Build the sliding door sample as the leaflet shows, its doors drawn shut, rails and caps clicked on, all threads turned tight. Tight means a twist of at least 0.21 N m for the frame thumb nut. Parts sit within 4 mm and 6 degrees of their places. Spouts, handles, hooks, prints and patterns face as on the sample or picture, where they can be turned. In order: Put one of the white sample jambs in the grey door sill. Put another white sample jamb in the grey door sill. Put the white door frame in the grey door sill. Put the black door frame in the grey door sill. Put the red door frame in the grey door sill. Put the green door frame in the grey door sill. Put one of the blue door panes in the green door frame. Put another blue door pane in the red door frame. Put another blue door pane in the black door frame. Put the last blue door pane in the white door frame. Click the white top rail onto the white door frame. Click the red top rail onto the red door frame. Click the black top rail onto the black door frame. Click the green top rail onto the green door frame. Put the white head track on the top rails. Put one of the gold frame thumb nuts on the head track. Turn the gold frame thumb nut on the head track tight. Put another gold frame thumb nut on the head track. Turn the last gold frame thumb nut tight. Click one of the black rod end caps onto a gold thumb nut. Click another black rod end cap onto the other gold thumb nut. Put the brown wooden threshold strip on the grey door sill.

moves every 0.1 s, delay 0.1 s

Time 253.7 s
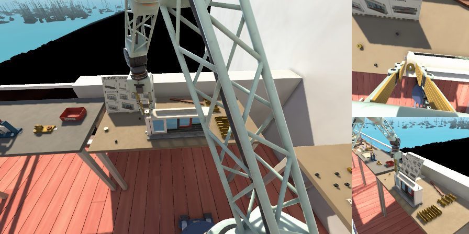C544 R447639410500600500599500511038e492476334

R500500500500462500500
R500500500500462500500
R500500500500461500500
R500500500500461500500
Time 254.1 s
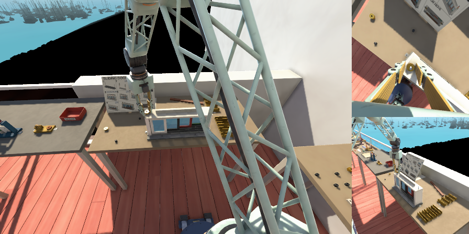C544 R447639410500600500575500566038e492476334

R500500500500462500500
R500500500500462500500
R500500500500461500500
R500500500500461500500
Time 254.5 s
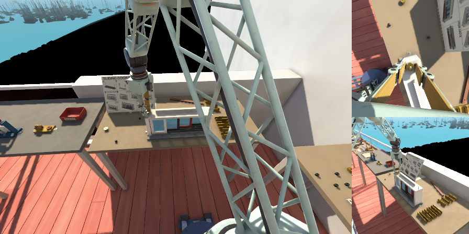C544 R447639410500600500525500597038e492476334

R500500500500461499500
R500500500500462500500
R499500500500462500500
R501500500500461500500
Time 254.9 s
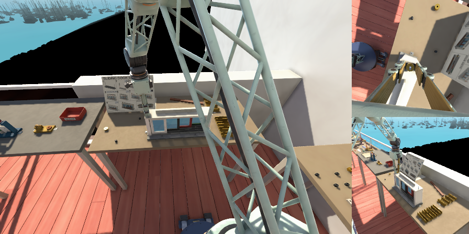C544 R447639410500600500466500594038e492476334

R500500500500461500500
R500500500500462500500
R500500500500461500500
R500500500500461500500
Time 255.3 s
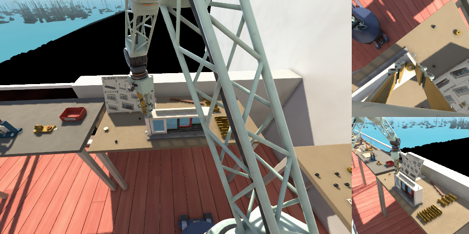C544 R447639410500600500418500558038e492476334

R500500500500462500500
R500500500500462500500
R500500500500461500500
R500500500500461500500
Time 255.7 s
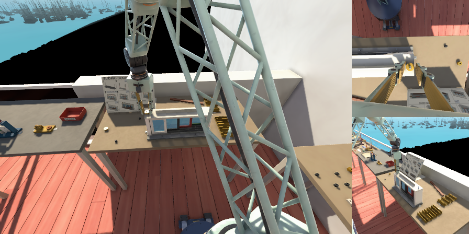C544 R447639410500600500400500501038e492476334

R500500500500470500500
R500500500500486500500
hold
hold
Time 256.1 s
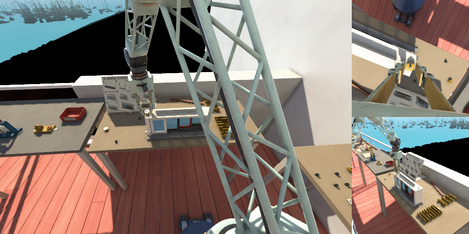C544 R447639410500600500406500466038e492476334

R500500500500501500461
hold
hold
hold
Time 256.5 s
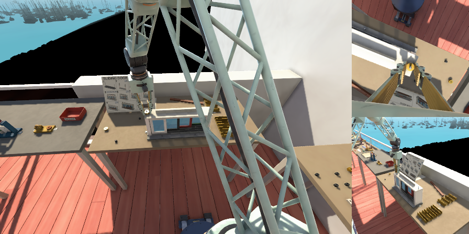C544 R447639410500600500406500467027e492476334

hold
hold
R499500500500509500500
R499500500500525500500
R499500500500536500500
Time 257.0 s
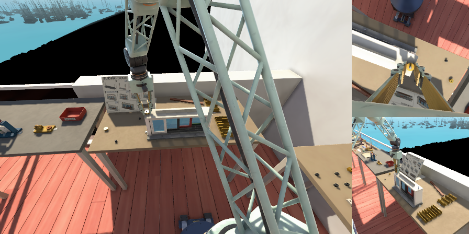C544 R447639410500600500404500472026e492476334

R499500500500539500500
R499500500500539500500
R499500500500539500500
R499500500500540500500
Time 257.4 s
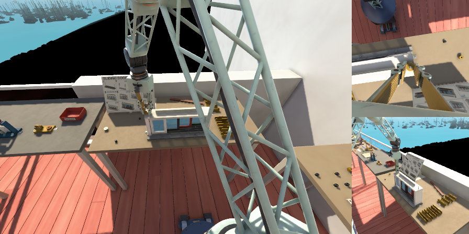C544 R447639410500600500404500528026e492476334

R499500500500540500500
R499500500500539500500
R499500500500539500500
R499500500500540500500
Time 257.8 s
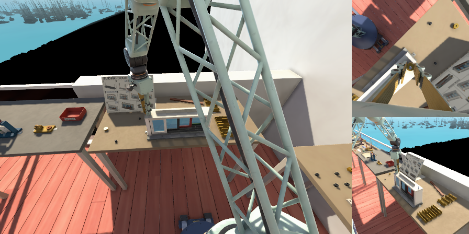C544 R448639410500600500437500578026e492476334

R499500500500540500500
R499500500500539500500
R499500500500539500500
R499500500500539500500
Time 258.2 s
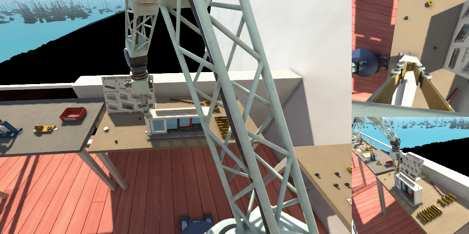C544 R448639410500600500493500600026e492476334

R499500500500540500500
R499500500500540500500
R499500500500539500500
R499500500500539500500
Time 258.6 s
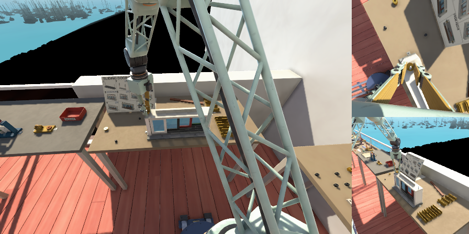C544 R448639410500600500551500586026e492476334

R499500500500540500500
R499500501500540500500
R499500501500539500500
R499500501500539500500
